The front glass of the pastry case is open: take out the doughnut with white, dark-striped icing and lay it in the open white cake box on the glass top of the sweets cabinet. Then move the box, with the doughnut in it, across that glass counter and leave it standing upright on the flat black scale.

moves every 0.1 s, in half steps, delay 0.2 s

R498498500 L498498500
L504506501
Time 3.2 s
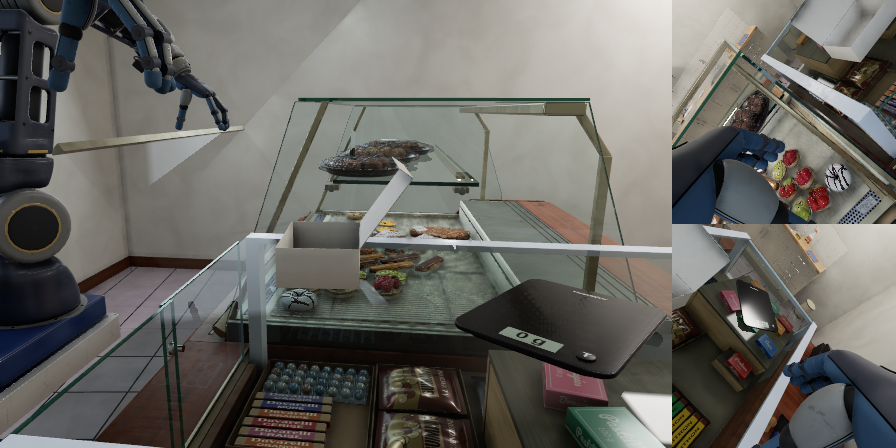C512 R451488367500600500599500488081t513490603i518589604m503590605r489590602e346451385 L425503532500600500401500512081t513510603i518411604m503411605r489410602e379450460

L515516506500504500500
L530534513500506500500
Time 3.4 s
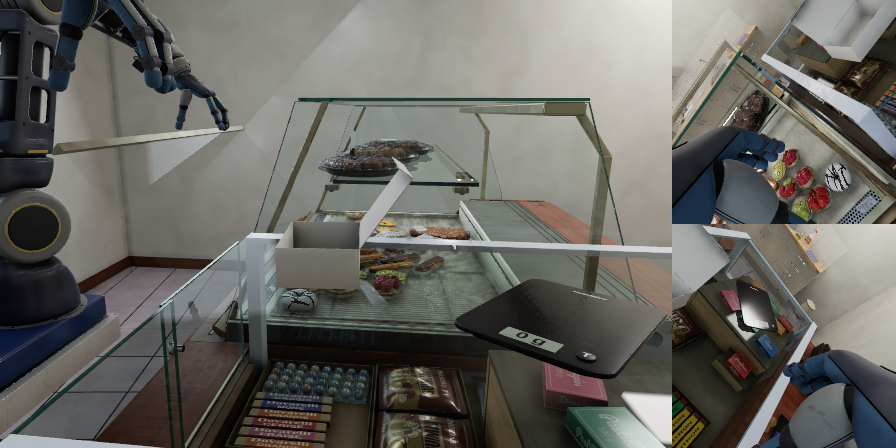C512 R451488367500600500599500488081t513490603i518589604m503590605r489590602e346451385 L425503532500600500401500512081t513510603i518411604m503411605r489410602e379450460

L545550519500508500500
L554564522500510500500
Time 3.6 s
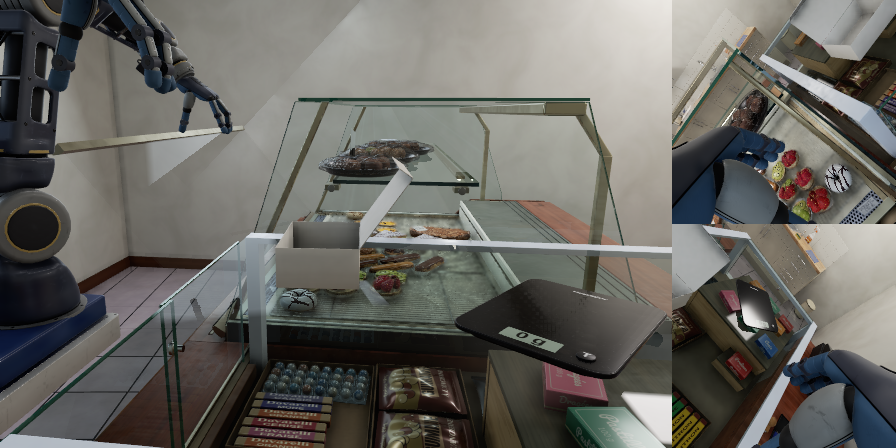C512 R451488367500600500599500488081t513490603i518589604m503590605r489590602e346451385 L427506533500600500401500514081t513510603i518411604m503411605r489410602e381450462

L560572523500512498500
L560578523500512498500
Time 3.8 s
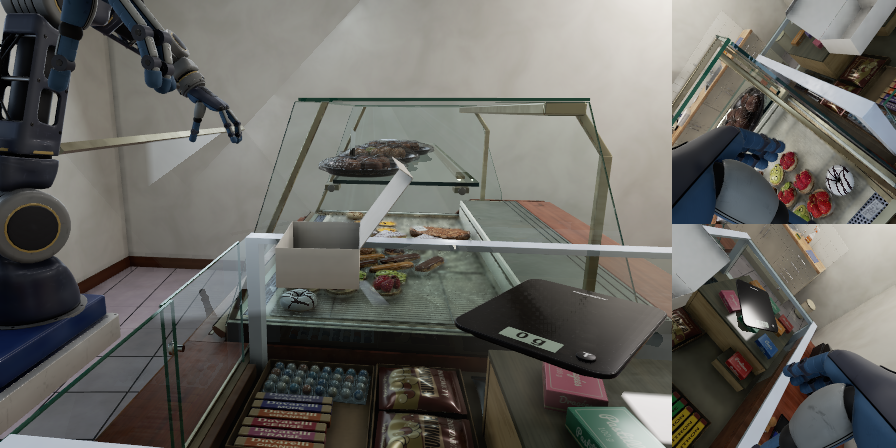C512 R451488367500600500599500488081t513490603i518589604m503590605r489590602e346451385 L433512535500600500401500517081t513510603i518411604m503411605r489410602e384451465

L559580521500512500500
L555582518500512500500
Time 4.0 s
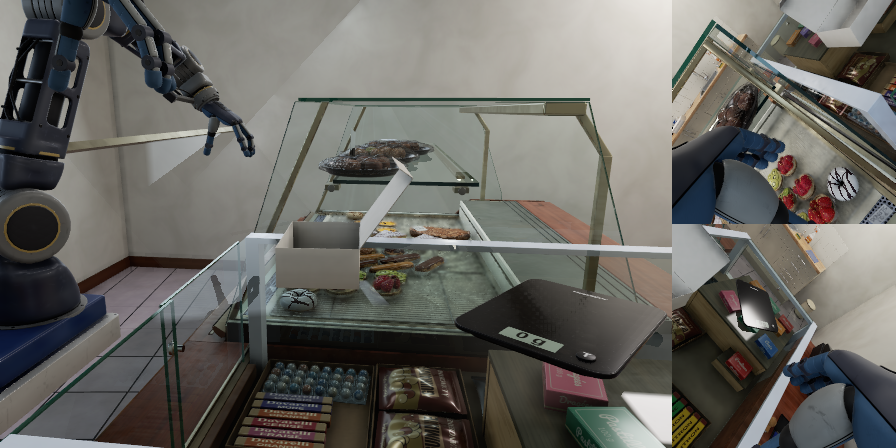C512 R451488367500600500599500488081t513490603i518589604m503590605r489590602e346451385 L440520538500600500402500521081t513510603i518411604m503411605r489410602e389453471

L554584515500512498500
L550586514500512498500
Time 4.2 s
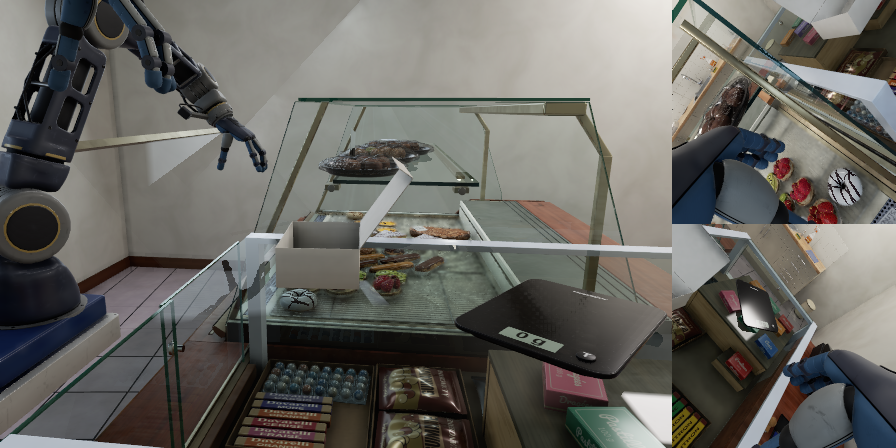C512 R451488367500600500599500488081t513490603i518589604m503590605r489590602e346451385 L446529540500600500403500526081t513510603i518411604m503411605r489410602e395456476

L547588511502514500500
L545590509502514500500
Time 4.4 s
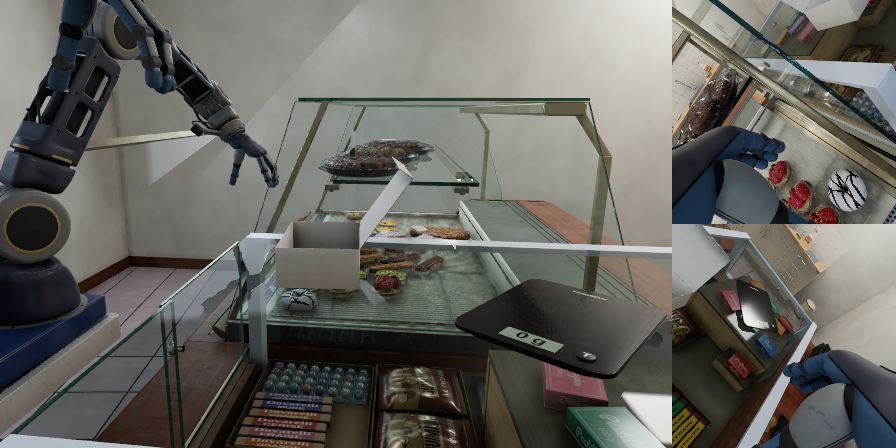C512 R451488367500600500599500488081t513490603i518589604m503590605r489590602e346451385 L452539542500600500405500530081t513510603i518411604m503411605r489410602e400460482

L542592506500512500500
L538594505500512498500
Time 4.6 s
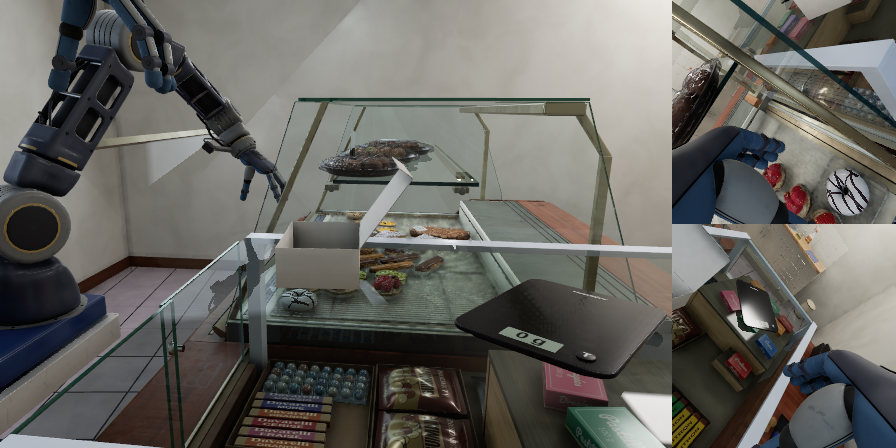C512 R451488367500600500599500488081t513490603i518589604m503590605r489590602e346451385 L457549543500600500406500535081t513510603i518411604m503411605r489410602e405465487

L534596502500512498500
L533596500500512500500
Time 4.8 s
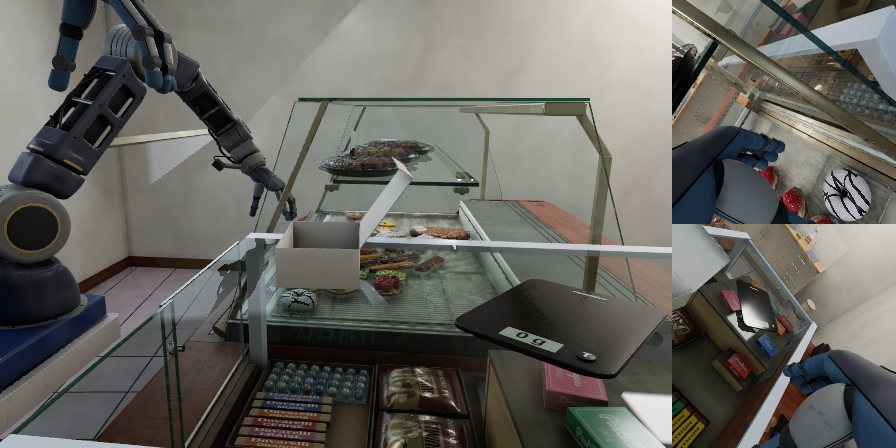C512 R451488367500600500599500488081t513490603i518589604m503590605r489590602e346451385 L462559543500600500408500539081t513510603i518411604m503411605r489410602e410470492

L531596499500512500500
L529592499500512498500
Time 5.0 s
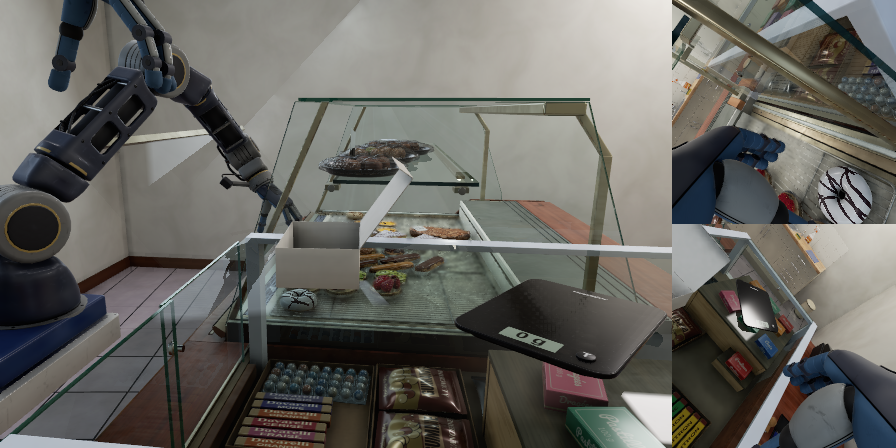C512 R451488367500600500599500488081t513490603i518589604m503590605r489590602e346451385 L466570544500600500410500544081t513510603i518411604m503411605r489410602e414476497

L527586498500510498500e536562529
L523568499500508500500
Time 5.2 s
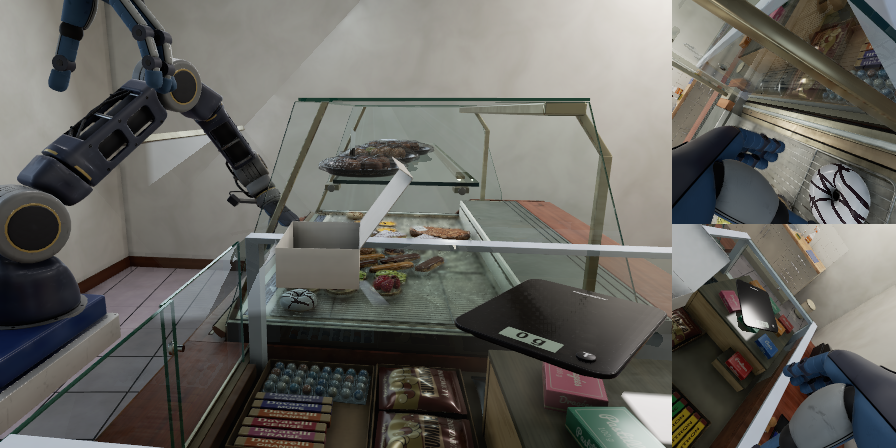C512 R451488367500600500599500488081t513490603i518589604m503590605r489590602e346451385 L469578544500600500412500547081t513510603i518411604m503411605r489410602e418482501

L517548498500506500500
L506526499
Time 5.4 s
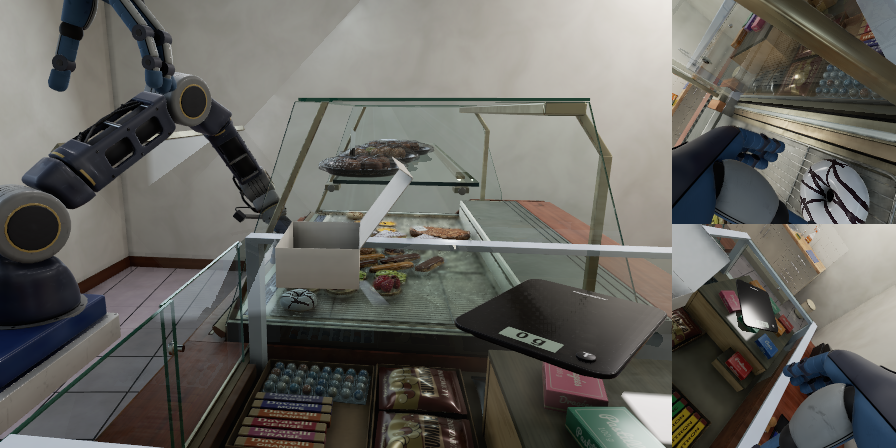C512 R451488367500600500599500488081t513490603i518589604m503590605r489590602e346451385 L472587544500600500414500550081t513510603i518411604m503411605r489410602e422489505

L500508500
hold
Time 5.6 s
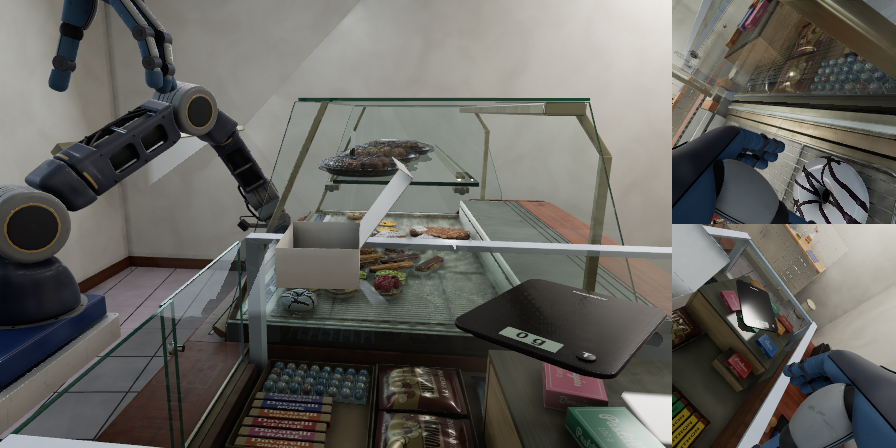C512 R451488367500600500599500488081t513490603i518589604m503590605r489590602e346451385 L474594543500600499415500553081t513510603i518411604m503411605r489410602e424494506

L498498500
hold
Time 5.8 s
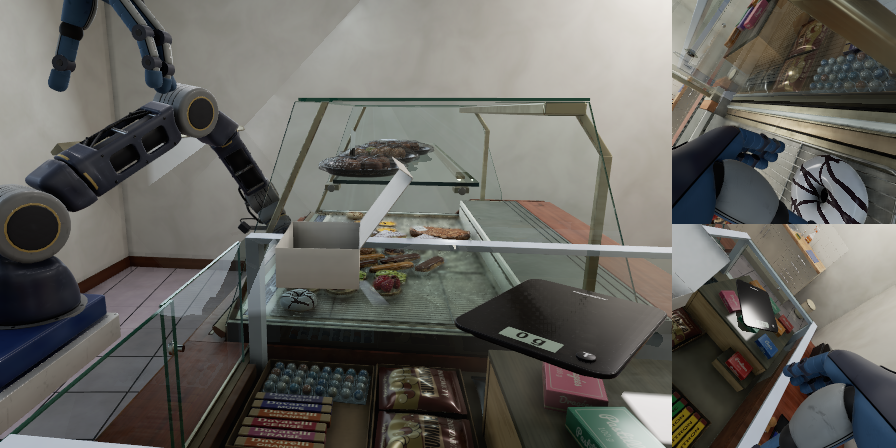C512 R451488367500600500599500488081t513490603i518589604m503590605r489590602e346451385 L474594543500600500415500553081t513510603i518411604m503411605r489410602e424495507

hold
hold
L496496499
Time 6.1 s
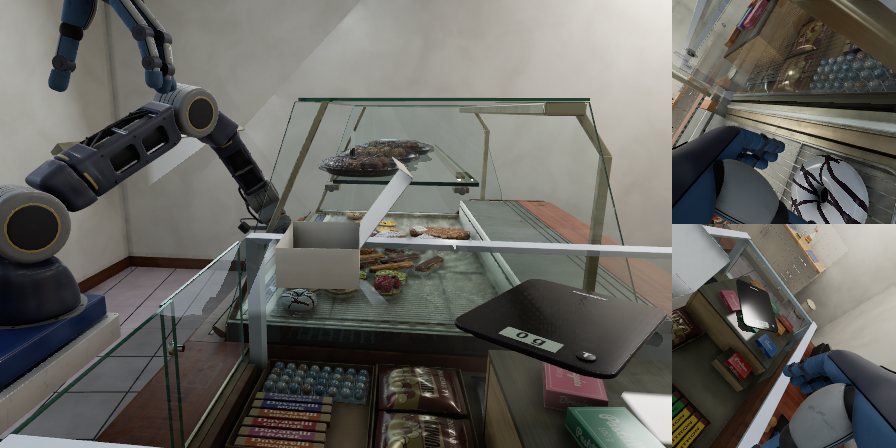C512 R451488367500600500599500488081t513490603i518589604m503590605r489590602e346451385 L474595543500600500415500553081t513510603i518411604m503411605r489410602e424495507

L496494499
hold
hold
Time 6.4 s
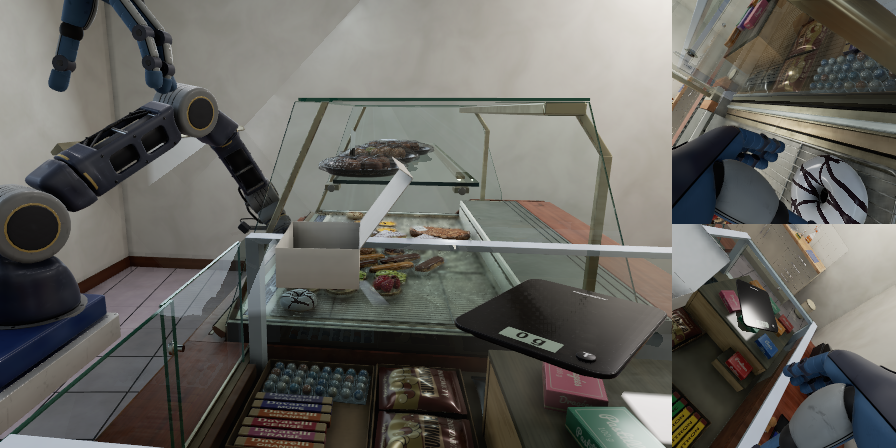C512 R451488367500600500599500488081t513490603i518589604m503590605r489590602e346451385 L474594543500600500415500553081t513510603i518411604m503411605r489410602e424495507

hold
Lt500501500i500498500
Lt500507497i500492496m500495498r500498499
Lt500513493i500486492m500490494r500492496
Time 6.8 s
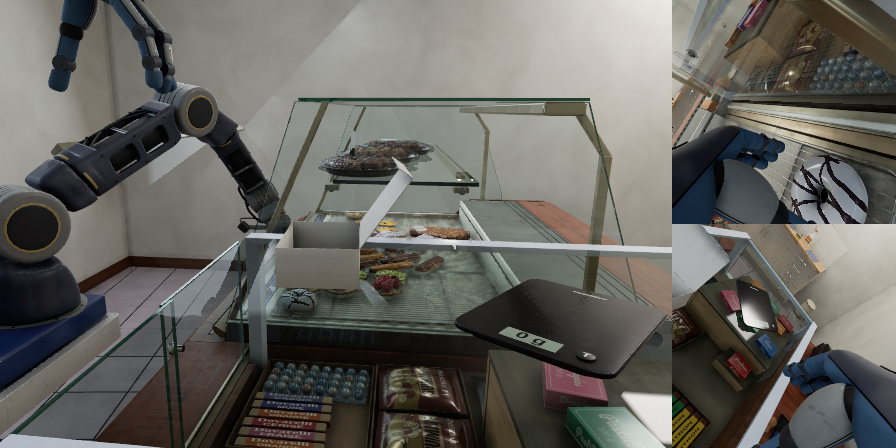C512 R451488367500600500599500488081t513490603i518589604m503590605r489590602e346451385 L474594543500600500415500553081t513510603i518411604m503411605r489410602e424494507

Lt499517489i500481487m500483488r500488493
Lt500514489i500485490m500487491r500483488
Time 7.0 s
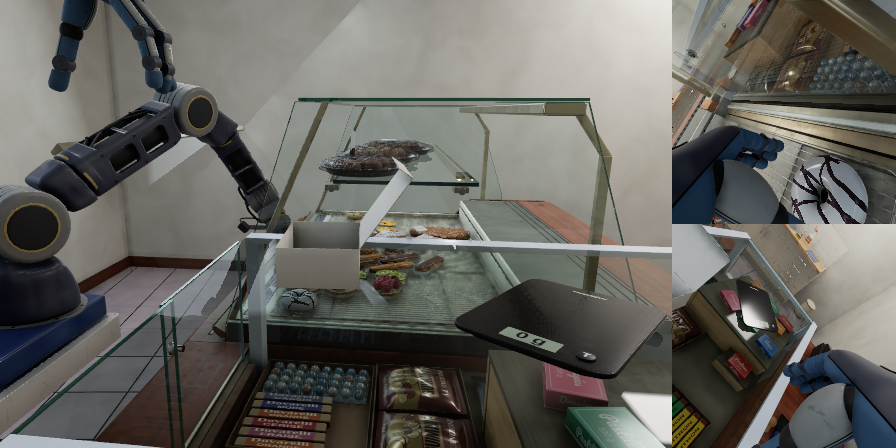C512 R451488367500600500599500488081t513490603i518589604m503590605r489590602e346451385 L474594543500600500415500553081t513514602i518408603m503408604r489409602e424494507

Li500491492m500491493
Li500496495m500494495r500492493
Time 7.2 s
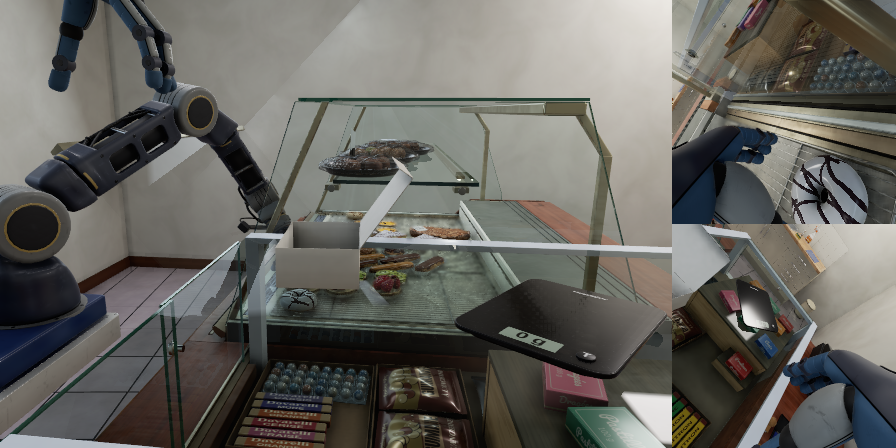C512 R451488367500600500599500488081t513490603i518589604m503590605r489590602e346451385 L474594543500600500415500553081t512525595i518396596m503397597r489400597e424494507

Lt500502498m500496497
Lt500501499i500501500m500500501r500501500
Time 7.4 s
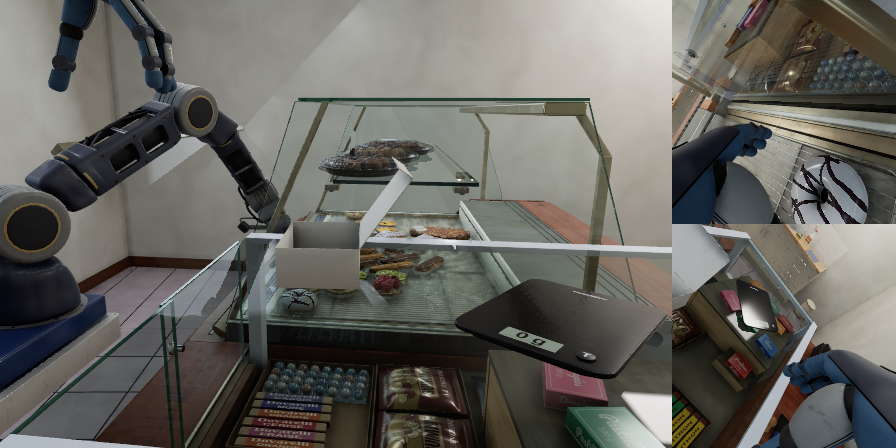C512 R451488367500600500599500488081t513490603i518589604m503590605r489590602e346451385 L474594543500600500415500553081t513530590i518391592m503392593r489391590e424494507

L500508500t500495504i500505504m500505504r500505504
L504522499t500496504
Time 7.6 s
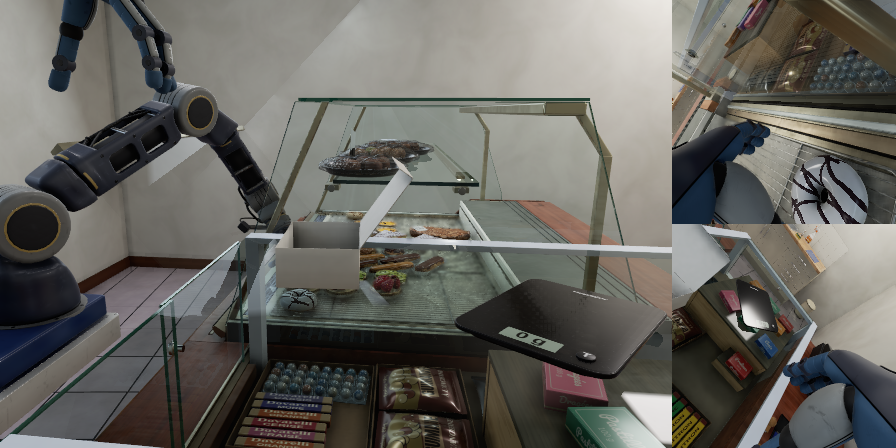C512 R451488367500600500599500488081t513490603i518589604m503590605r489590602e346451385 L474594543500600500415500553081t513531589i518390590m503390591r489390588e424494507

L509538498502502500500t500496503i500505504m500506504r500504504
L511550498t500498502i500505504m500505504r500504504
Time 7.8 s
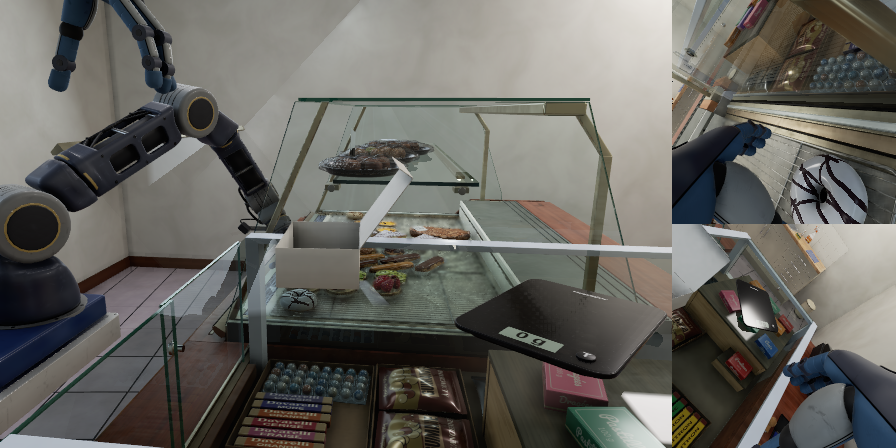C512 R451488367500600500599500488081t513490603i518589604m503590605r489590602e346451385 L475596543500600500415500553081t513529591i518393592m503393594r489393591e424495507

L506552499
L502546500t500498502
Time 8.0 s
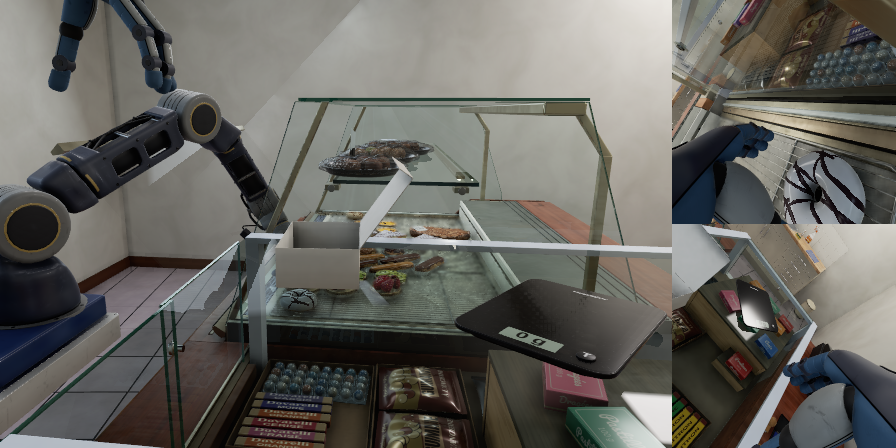C512 R451488367500600500599500488081t513490603i518589604m503590605r489590602e346451385 L476600543500600500415500553081t513527593i518396594m503396596r489395593e426498508

L498536500t500497502r500501500
L498530500t500499500i500502501m500501500
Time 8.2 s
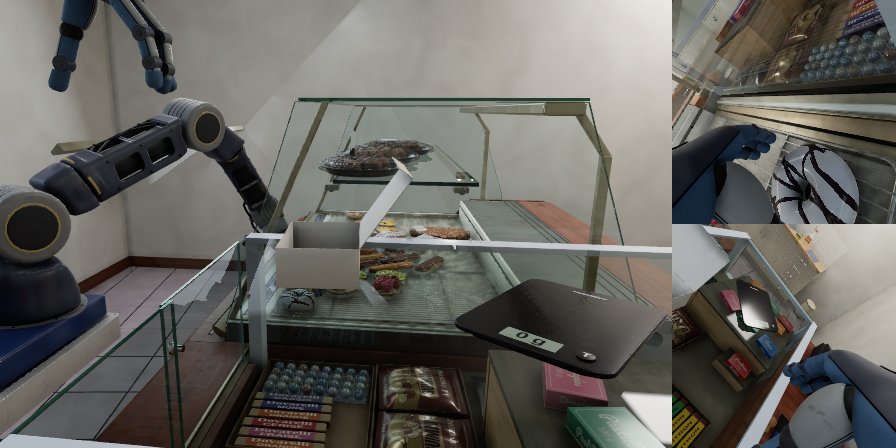C512 R451488367500600500599500488081t513490603i518589604m503590605r489590602e346451385 L476605543500600500415500553081t513526594i518398596m503398598r489397595e427502509

L498518500t500499500i500502501
Li500501500
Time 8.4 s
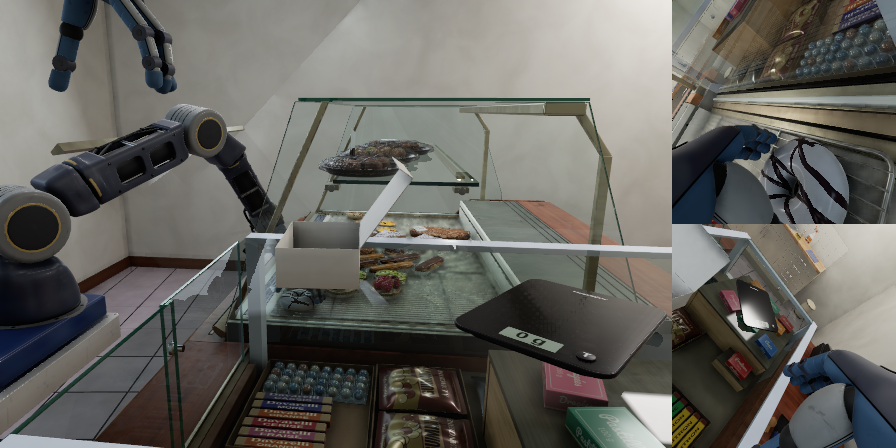C512 R451488367500600500599500488081t513490603i518589604m503590605r489590602e346451385 L477609543500600500415500553081t513524596i518399597m503399598r489398595e427505511

L498498500t500499501i500499500m500499500
hold
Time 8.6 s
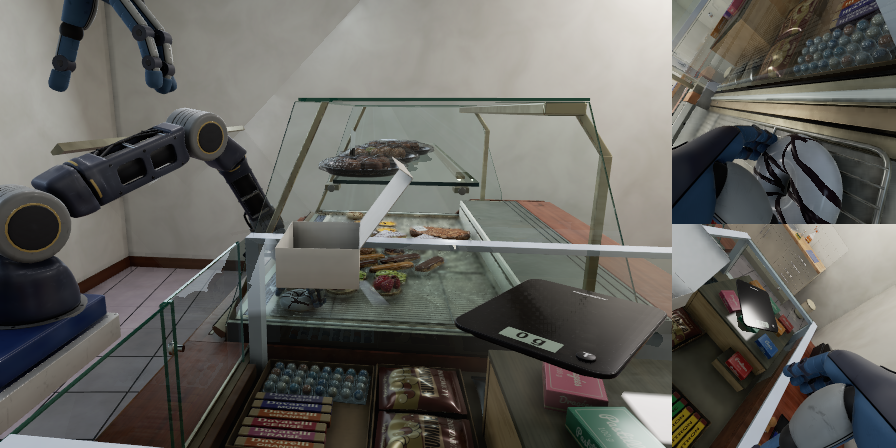C512 R451488367500600500599500488081t513490603i518589604m503590605r489590602e346451385 L477612543500600500415500553081t513524595i518400598m503399598r489398595e428507512

Lt500499501i500500501m500501501r500501501
Lt500492505i500512507m500512507r500512507
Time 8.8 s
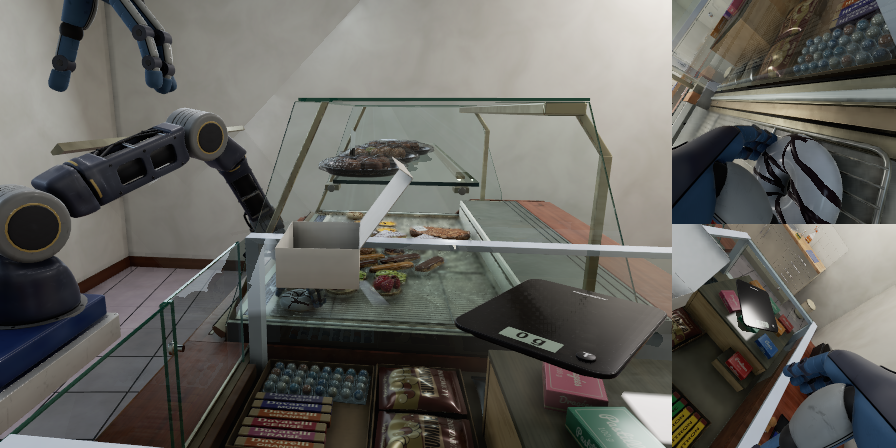C512 R451488367500600500599500488081t513490603i518589604m503590605r489590602e346451385 L477612543500600500415500553081t513523596i518399597m503399598r489398595e428507512

Lt500488507i500514508m500512507r500512507
Lt500489506i500516506m500513505r500512505
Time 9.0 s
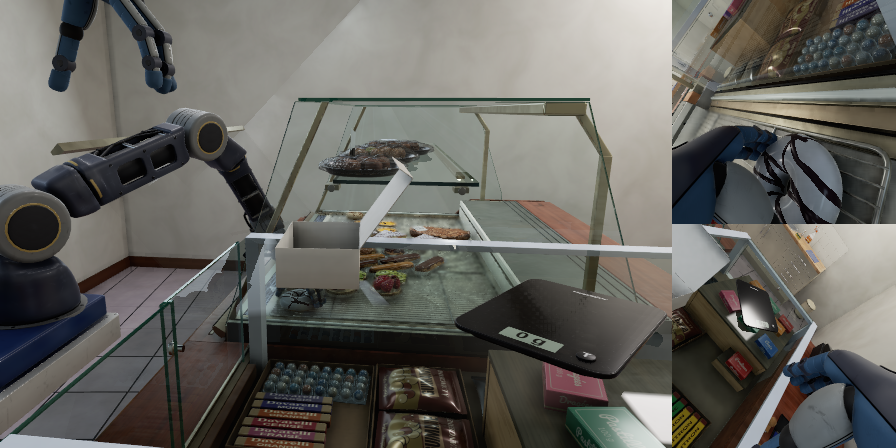C512 R451488367500600500599500488081t513490603i518589604m503590605r489590602e346451385 L477612543500600500415500553081t513522597i518400598m503400599r489399596e428507512

Lt500492503i500512502m500512501r500512502
Lt500492502m500505500r500507501
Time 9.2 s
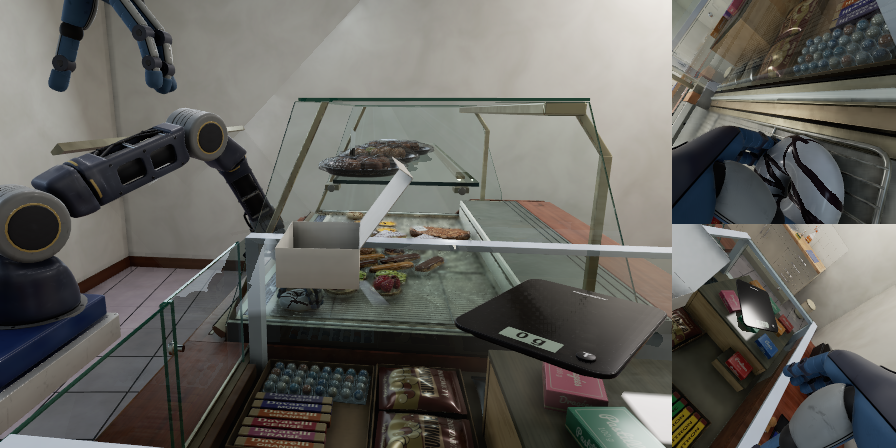C512 R451488367500600500599500488081t513490603i518589604m503590605r489590602e346451385 L477612543500600500415500553081t513516601i518408603m503407604r489407600e428507512

Lt500495501m500505500r500505500
Lt500499500m500501500r500507500
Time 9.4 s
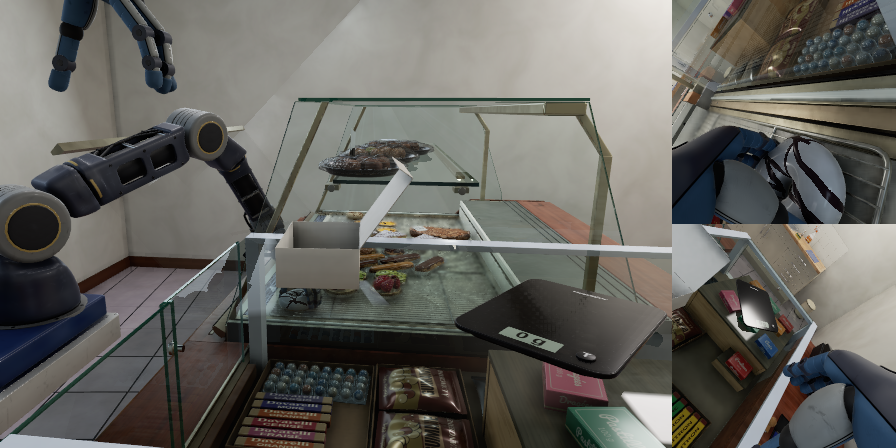C512 R451488367500600500599500488081t513490603i518589604m503590605r489590602e346451385 L477612543500600500415500553081t513511603i518416605m503415605r490414602e428507512

Lt500495502i500507501m500506500r500510500
Li500508501r500509500
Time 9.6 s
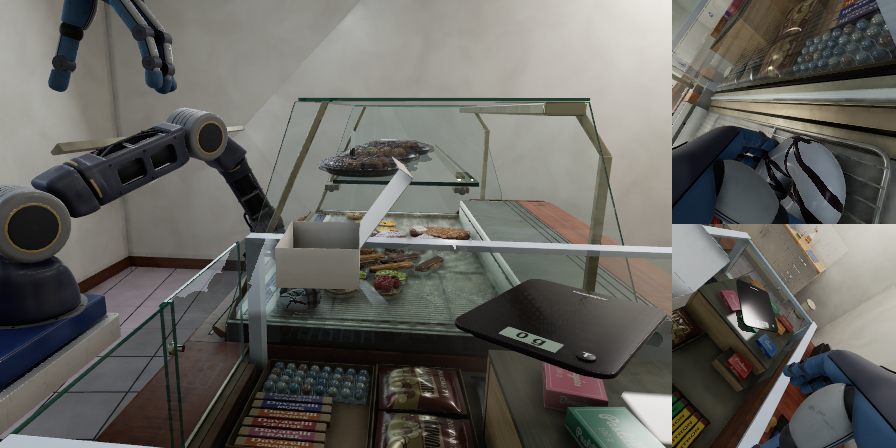C512 R451488367500600500599500488081t513490603i518589604m503590605r489590602e346451385 L477612543500600500415500553077t512508604i518419605m503417605r490418602e428507512

hold
hold
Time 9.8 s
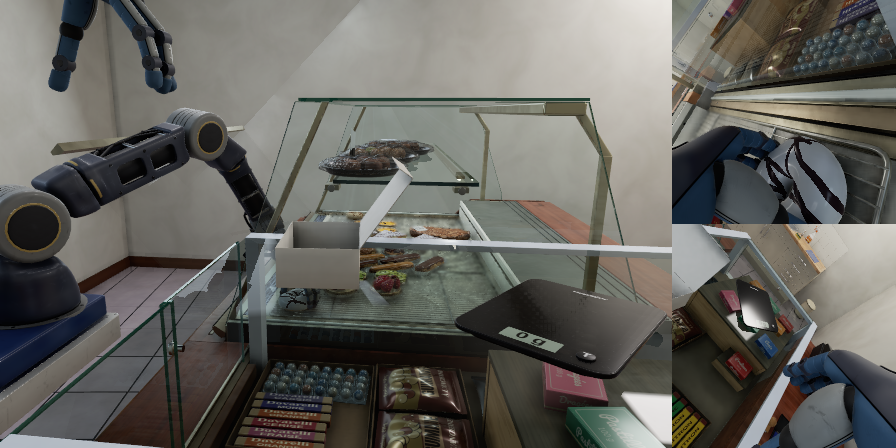C512 R451488367500600500599500488081t513490603i518589604m503590605r489590602e346451385 L477612543500600500415500553074t513508604i517422605m503420605r490424602e428507512

Lt500496501
L498492500m500501500
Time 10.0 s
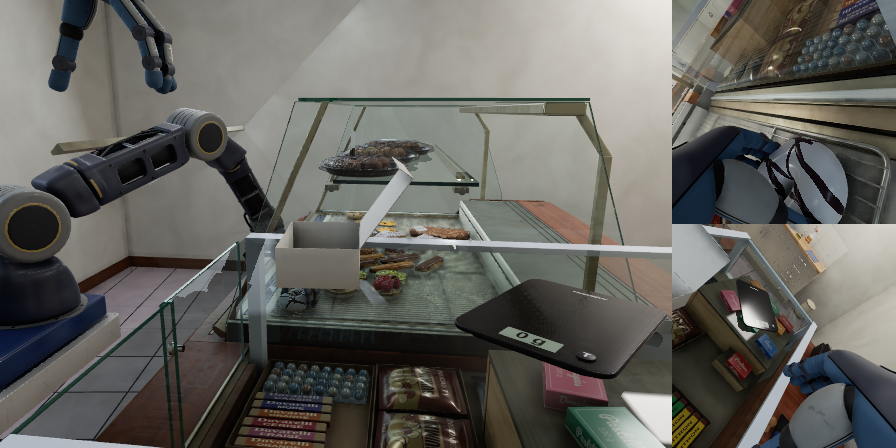C512 R451488367500600500599500488081t513490603i518589604m503590605r489590602e346451385 L477612543500600500415500553070t513506605i517424606m503422605r490427602e428507512

L496482499
L496468499
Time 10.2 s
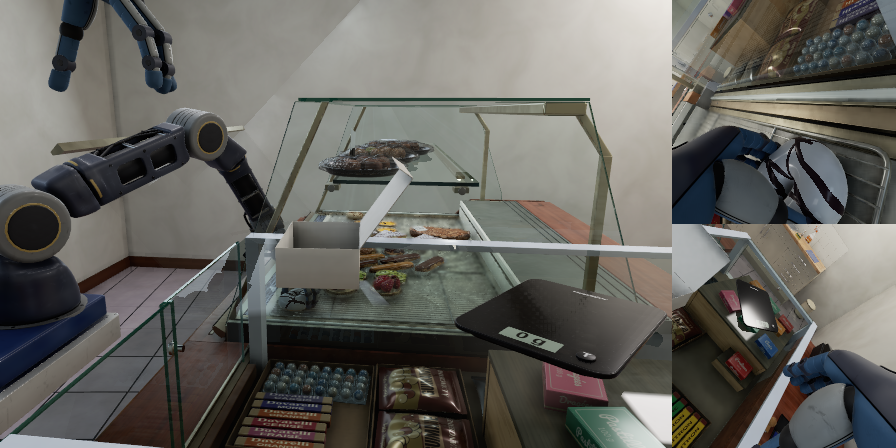C512 R451488367500600500599500488081t513490603i518589604m503590605r489590602e346451385 L477612543500600500415500553069t513505605i517425606m503422605r490427602e428507512

L494454501
L494446501
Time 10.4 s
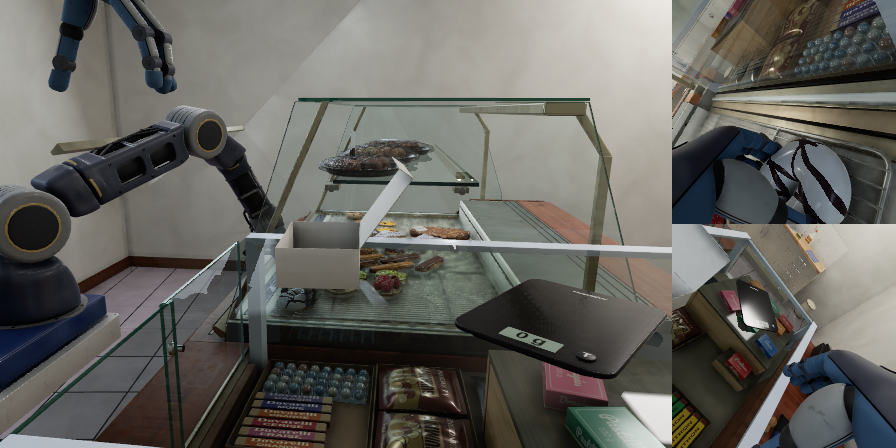C512 R451488367500600500599500488081t513490603i518589604m503590605r489590602e346451385 L476610543500600500415500553068t513505605i517425606m503423605r490427602e427506511

L494444501498498500500
L494452499
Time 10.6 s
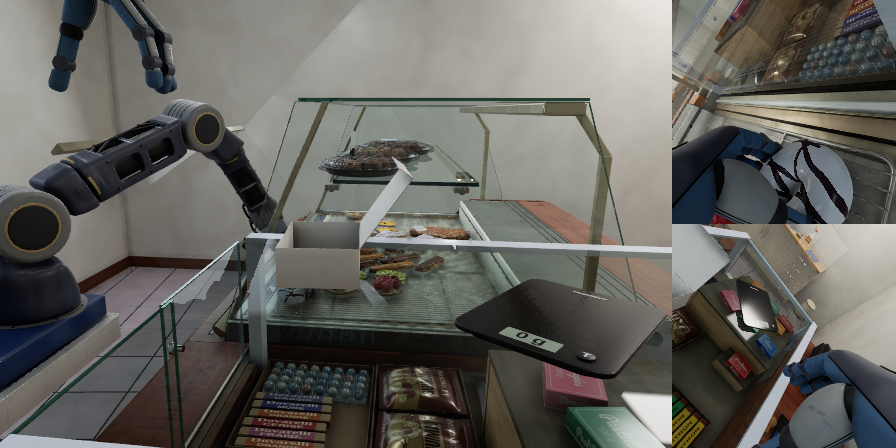C512 R451488367500600500599500488081t513490603i518589604m503590605r489590602e346451385 L476605544500600501415500553068t513505605i517425606m503423605r490427602e426502510

L496466501e499480485
L496480499
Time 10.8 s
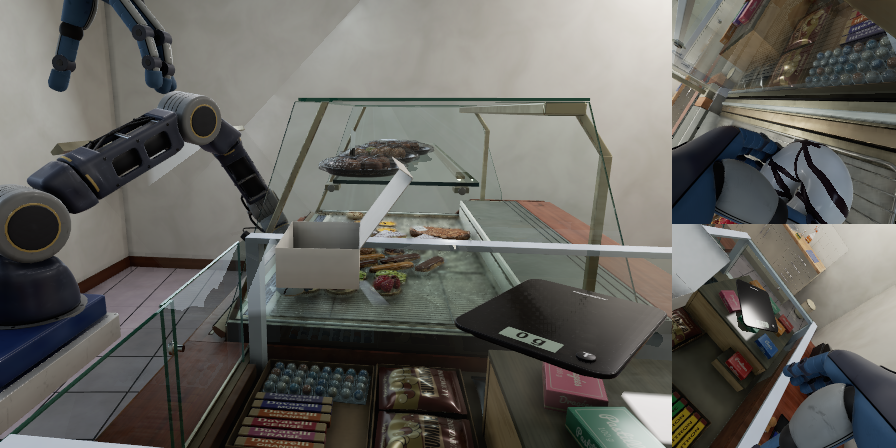C512 R451488367500600500599500488081t513490603i518589604m503590605r489590602e346451385 L476600543500600500415500553068t513505605i517425606m503423605r490427602e425499509

L498490500
hold
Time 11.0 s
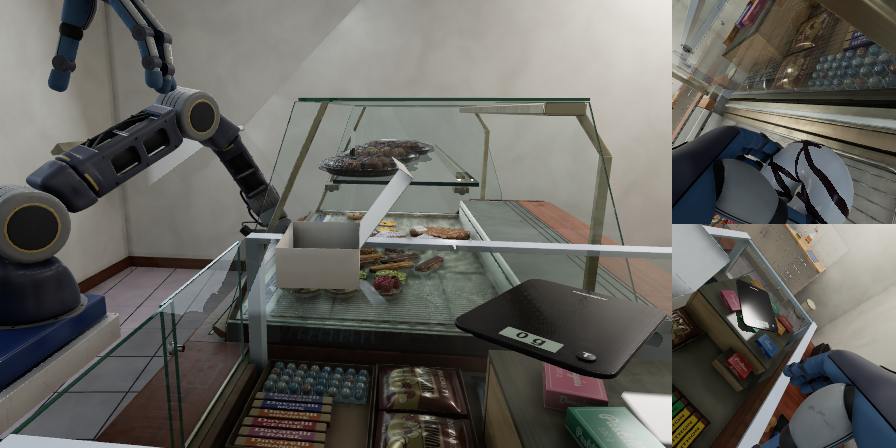C512 R451488367500600500599500488081t513490603i518589604m503590605r489590602e346451385 L475596544500600500415500553068t513505605i517425606m503423605r490427602e425496507

hold
L496494499
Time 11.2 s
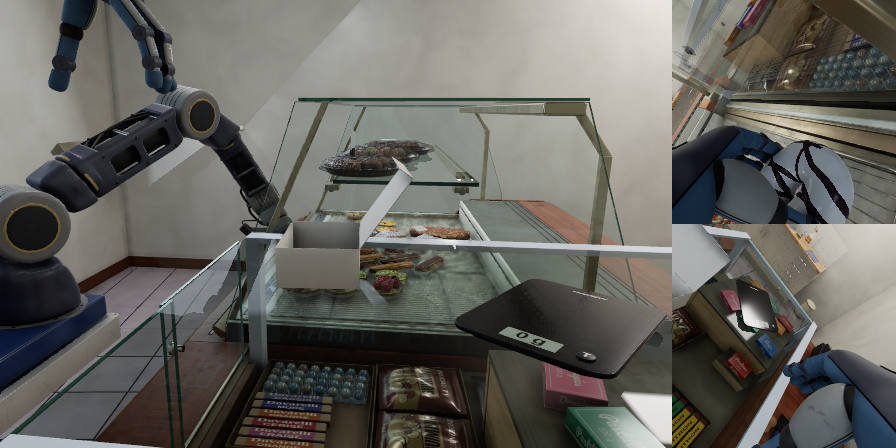C512 R451488367500600500599500488081t513490603i518589604m503590605r489590602e346451385 L475596544500600500415500553068t513504605i517425606m503423605r490427602e425496507

L494480501500504500500
L490462500500506500500r500501500
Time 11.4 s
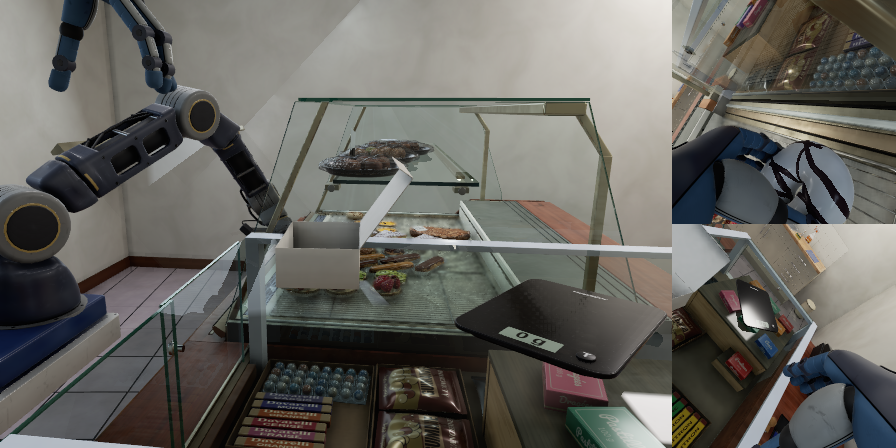C512 R451488367500600500599500488081t513490603i518589604m503590605r489590602e346451385 L475596544500600500415500553068t513504605i517425606m503423605r490427602e425496507

L482436500500510500500
L471416501500514500500
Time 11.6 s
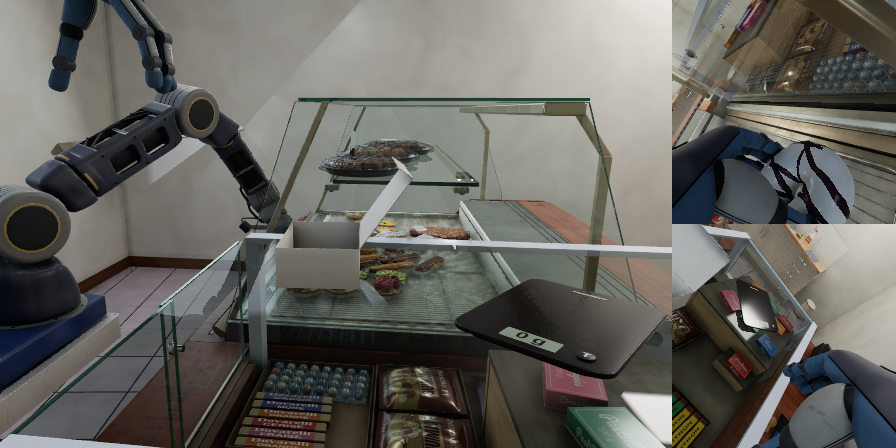C512 R451488367500600500599500488081t513490603i518589604m503590605r489590602e346451385 L475593544500600500416500554068t513504605i517425606m503423605r490427602e425495507

L461404501500516500500
L457398500500516500500
